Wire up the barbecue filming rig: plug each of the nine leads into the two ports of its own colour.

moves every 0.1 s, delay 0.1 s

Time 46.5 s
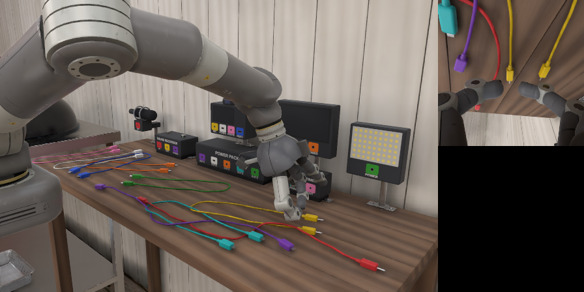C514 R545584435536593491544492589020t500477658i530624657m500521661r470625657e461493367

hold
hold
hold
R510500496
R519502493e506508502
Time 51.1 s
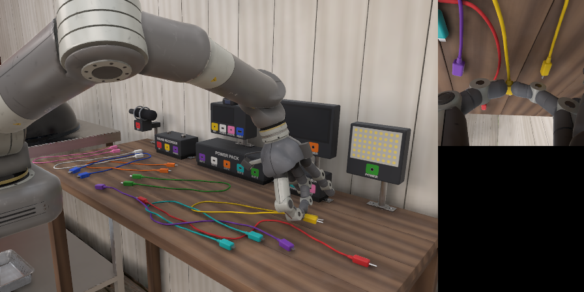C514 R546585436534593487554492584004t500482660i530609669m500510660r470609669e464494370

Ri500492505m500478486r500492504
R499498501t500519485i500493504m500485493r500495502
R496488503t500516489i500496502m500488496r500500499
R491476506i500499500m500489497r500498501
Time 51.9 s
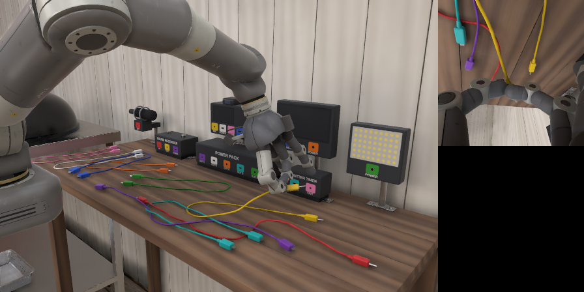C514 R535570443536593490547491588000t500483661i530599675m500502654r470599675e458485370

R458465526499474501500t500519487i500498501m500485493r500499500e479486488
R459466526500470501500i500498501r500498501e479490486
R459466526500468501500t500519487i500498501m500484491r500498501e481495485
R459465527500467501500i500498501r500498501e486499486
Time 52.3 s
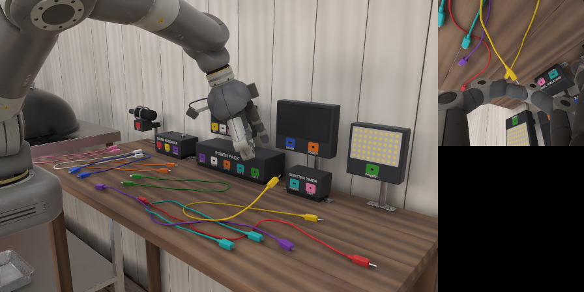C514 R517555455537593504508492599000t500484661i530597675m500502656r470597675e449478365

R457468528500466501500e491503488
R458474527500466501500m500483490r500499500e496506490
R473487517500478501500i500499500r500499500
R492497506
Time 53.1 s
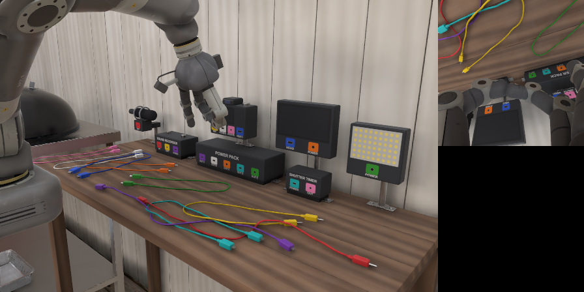C514 R498542468530593522458492590000t500485661i530589679m500503656r470589678e444479360

Rt500499496i500517492m500509502r500520491
Rt500492497i500525487m500518504r500531484
Rt500490499i500531480m500518504r500531481
Rr500520485
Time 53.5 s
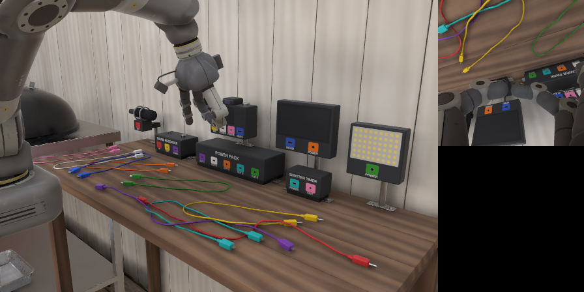C514 R498542468530593521458493591009t500482657i530606671m500514658r470611668e444479360

Rt500496500i500514489m500505501r500508493
Rt500499500r500503497
Rr500505496
R499494500r500505496
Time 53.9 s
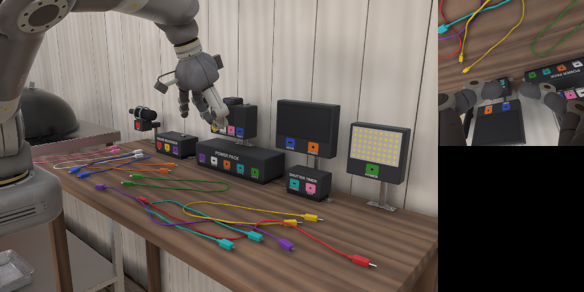C514 R498542468530593521458493591023t500476657i530625657m500522660r470621661e444479360

R499487500
R500484500t500501500m500499500r500500499
R501484500
R500489500r500502498
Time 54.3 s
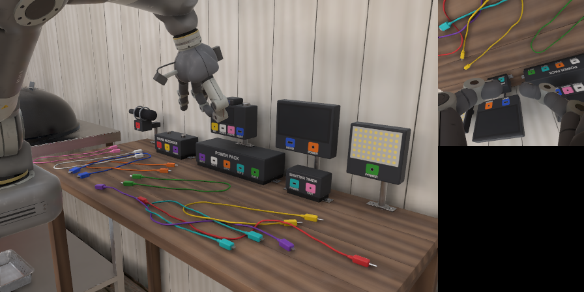C514 R498536468530593522458492590022t500476658i530625657m500522660r470622659e443477360

R500495500r500503497
Rr500503497
Rr500505496
hold
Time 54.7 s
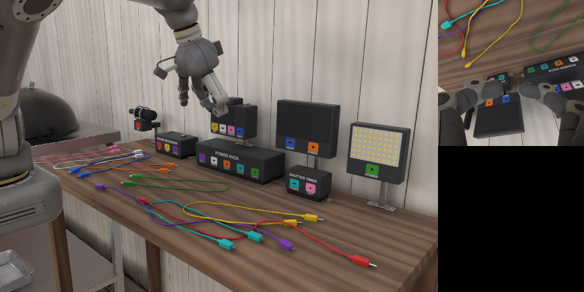C514 R498534468530593521458493591021t500477658i530625657m500521660r470620661e442476361

Rr500505496
Rr500504497
R500500499r500502498
hold
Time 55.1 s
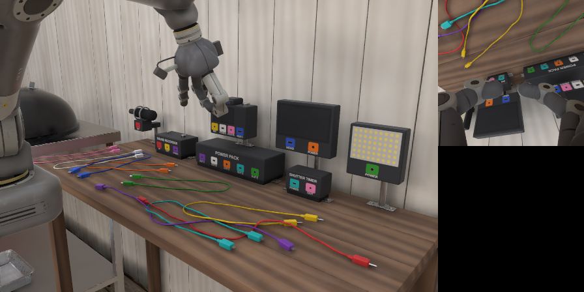C514 R498534468530593521458493591021t500477658i530625657m500521660r470625657e442476361

hold
hold
R506501497500502501500m500499500
R514505492499503502500t500503499i500497503m500496498r500500499
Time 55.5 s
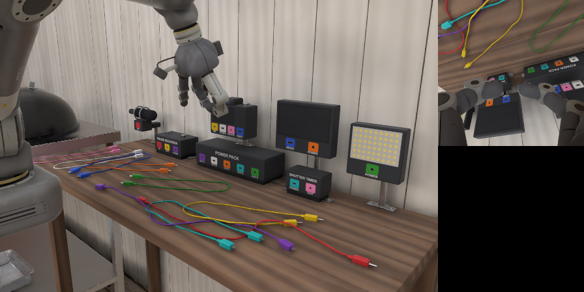C514 R498534467530593521458492591021t500477658i530625657m500521660r470623659e442476361

R524518487498505503500t500501499i500499501m500498499r500502498
R531532483498508504500t500501500i500500499m500500501r500504496e513511502
R535538480498509505500i500501499r500505496e516515502
R535539480498509505500i500503497r500505496e516514503
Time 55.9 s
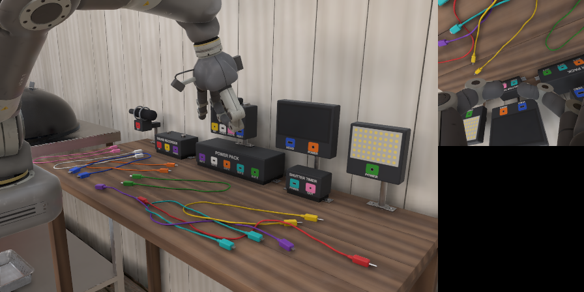C514 R509544461526595516468493594018t500478657i530622660m500519660r470622660e445478362

R535538480498509505500i500503497m500501500r500503497e517515504
R535538480499509505500i500504497e518518504
R535539480499509504500i500504496e518519505
R534539481499508504500i500503497r500503497e519520506
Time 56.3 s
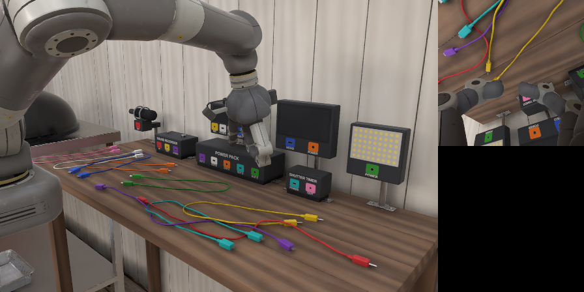C514 R525562451519598511482492598019t500478658i530623658m500520660r470623659e453486363

R534539482499508504500i500501499e520522508
R532539484499508504500e519523508
R519534491e513520504
R507525497500501500500e507514500
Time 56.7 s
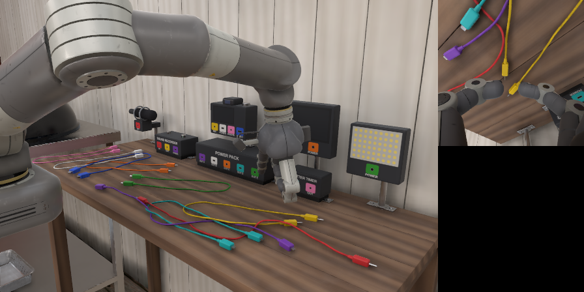C514 R539580444513599508494493600019t500478658i530625657m500520660r470622659e462496367

R500512500e502507499
hold
R500500500
hold
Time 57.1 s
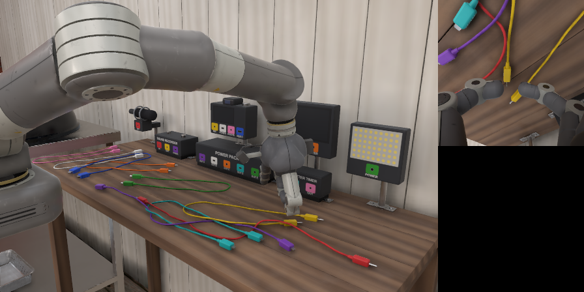C514 R540585444513599508494493600019t500478658i530625657m500520660r470622659e464500367

hold
hold
R501507500
R502515500
R502518500
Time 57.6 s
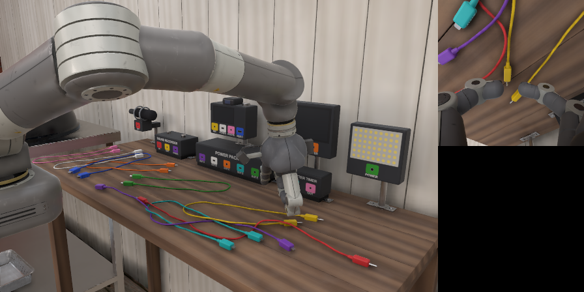C514 R540586443514599508494493600019t500478658i530625657m500520660r470622659e464500367

R501516500
R500512500
R500508500e502506499
R500504500e502505499
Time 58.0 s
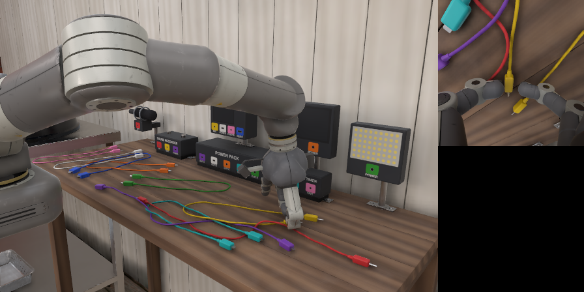C514 R541593443513599508494493600019t500478658i530625657m500520660r470622659e466503367

Re501504499
hold
hold
hold
